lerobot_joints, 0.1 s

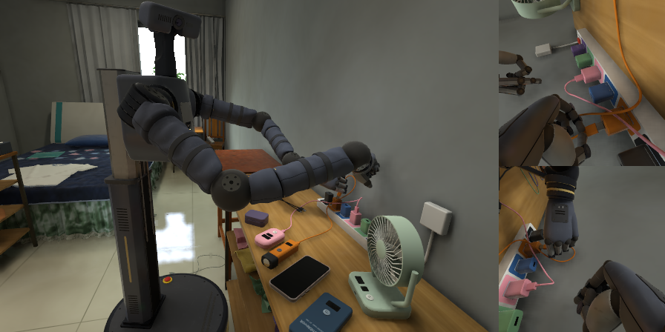R joints 54 28 -36 69 88 -53 -87, 727 -138 184, 64 21 -74, 2 96 29, 0, tips 21 44 80, 17 47 124, 6 43 75, -10 40 66, -21 34 61. L joints 77 16 -107 81 -3 -51 32, 701 10 106, 82 37 -44, -43 90 -4, 0, tips 17 -37 107, 20 -52 108, 7 -43 68, -10 -41 60, -21 -40 55. Torso joints 679. Base. Camera 377 -883 442, -4 96 -28, 100 5 3
{"right_j1.pos": 53.7, "right_j2.pos": 27.5, "right_j3.pos": -35.6, "right_j4.pos": 68.6, "right_j5.pos": 87.8, "right_j6.pos": -53.1, "right_j7.pos": -87.0, "right_grip.pos": 0, "right_thumb_x.pos": 21.0, "right_thumb_y.pos": 43.9, "right_thumb_z.pos": 80.3, "right_index_x.pos": 17.4, "right_index_y.pos": 46.7, "right_index_z.pos": 124.1, "right_middle_x.pos": 5.8, "right_middle_y.pos": 43.3, "right_middle_z.pos": 74.7, "right_ring_x.pos": -10.1, "right_ring_y.pos": 40.2, "right_ring_z.pos": 65.9, "right_little_x.pos": -20.6, "right_little_y.pos": 34.4, "right_little_z.pos": 61.0, "left_j1.pos": 77.1, "left_j2.pos": 15.7, "left_j3.pos": -107.3, "left_j4.pos": 81.3, "left_j5.pos": -3.0, "left_j6.pos": -50.7, "left_j7.pos": 31.6, "left_grip.pos": 0, "left_thumb_x.pos": 17.4, "left_thumb_y.pos": -37.2, "left_thumb_z.pos": 106.7, "left_index_x.pos": 19.5, "left_index_y.pos": -51.6, "left_index_z.pos": 108.1, "left_middle_x.pos": 6.5, "left_middle_y.pos": -43.4, "left_middle_z.pos": 68.0, "left_ring_x.pos": -9.6, "left_ring_y.pos": -41.3, "left_ring_z.pos": 60.4, "left_little_x.pos": -21.4, "left_little_y.pos": -39.7, "left_little_z.pos": 54.9, "t1.pos": 679.0, "forward.pos": 0.0, "left.pos": 0.0, "turn_left.pos": 0.0}

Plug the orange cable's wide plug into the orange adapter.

{"right_j1.pos": 53.7, "right_j2.pos": 27.5, "right_j3.pos": -35.6, "right_j4.pos": 68.6, "right_j5.pos": 87.9, "right_j6.pos": -53.1, "right_j7.pos": -87.0, "right_grip.pos": 0, "right_thumb_x.pos": 21.0, "right_thumb_y.pos": 44.1, "right_thumb_z.pos": 80.1, "right_index_x.pos": 17.6, "right_index_y.pos": 47.9, "right_index_z.pos": 124.8, "right_middle_x.pos": 5.8, "right_middle_y.pos": 43.3, "right_middle_z.pos": 74.6, "right_ring_x.pos": -10.1, "right_ring_y.pos": 40.1, "right_ring_z.pos": 66.2, "right_little_x.pos": -20.4, "right_little_y.pos": 34.3, "right_little_z.pos": 60.9, "left_j1.pos": 76.8, "left_j2.pos": 15.6, "left_j3.pos": -107.3, "left_j4.pos": 80.9, "left_j5.pos": -3.3, "left_j6.pos": -50.5, "left_j7.pos": 31.8, "left_grip.pos": 0, "left_thumb_x.pos": 17.7, "left_thumb_y.pos": -42.2, "left_thumb_z.pos": 104.4, "left_index_x.pos": 20.1, "left_index_y.pos": -47.5, "left_index_z.pos": 105.9, "left_middle_x.pos": 6.5, "left_middle_y.pos": -43.3, "left_middle_z.pos": 68.1, "left_ring_x.pos": -9.6, "left_ring_y.pos": -41.4, "left_ring_z.pos": 60.4, "left_little_x.pos": -21.1, "left_little_y.pos": -39.7, "left_little_z.pos": 55.0, "t1.pos": 679.0, "forward.pos": 0.0, "left.pos": 0.0, "turn_left.pos": 0.0}
